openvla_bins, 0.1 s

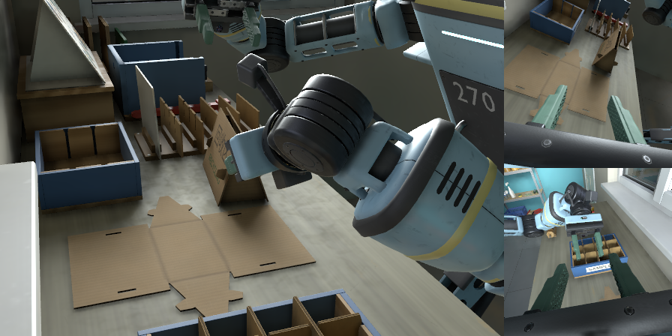R -28 -186 794, 20 70 -68, -96 1 -27, 56. L 6 -13 711, -28 12 95, 91 -29 30, 56. Camera 1268, 0 -92 -40

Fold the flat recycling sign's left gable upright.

126 140 127 141 123 127 130 123 130 136 119 133 126 131
